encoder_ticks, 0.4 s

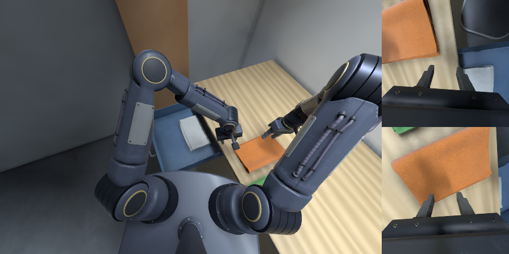R joints 0 38 -39 103 21 46 -59, 401 -357 890, -5 22 -97, -20 95 23, 49. L joints -24 62 28 100 -58 39 102, 358 -152 889, 5 -22 -98, -20 95 -22, 49. Torso joints 559. Base. Head 6 60. Camera 39 5 1555, 49 5 -87, 10 -100 0
2047,2475,1599,3222,2291,2575,1377,49,1777,2754,2371,3190,1389,2495,3204,49,559,0,0,2048,2113,2733

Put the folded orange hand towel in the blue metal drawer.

2146,2502,1623,3128,2243,2637,1222,49,1611,2804,2329,3139,1388,2485,3466,49,558,0,0,2048,2114,2733
